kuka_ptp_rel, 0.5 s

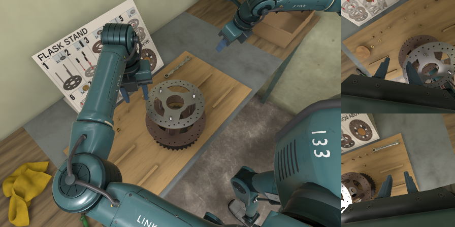R joints 73 64 -70 121 -113 87 61, 460 -272 212, 37 -3 -93, -10 -99 -1, 32. L joints 84 19 -78 75 -97 99 16, 529 77 210, -2 0 -100, -64 -77 1, 45. Torso joints 426. Base. Camera 186 280 724, 38 -37 -85, -74 -67 -3

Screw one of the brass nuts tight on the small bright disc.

L: PTP_REL {A1 -1.85, A2 0.91, A3 -0.62, A4 -10.59, A5 -2.67, A6 -3.58, A7 7.92}
L: GRIP(25.9)
